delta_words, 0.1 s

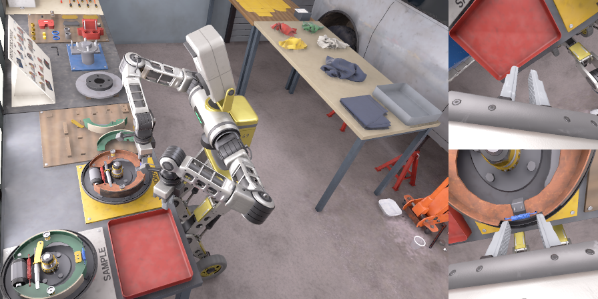R -144 1043 976, 0 100 0, -39 0 92, 45. L -17 931 698, 0 100 0, 46 0 89, 19. Base. Camera 1165, 13 68 72, 98 -18 0

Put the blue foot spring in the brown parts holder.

R down 17 near 5 tipaway 0 L away 1 B500500500
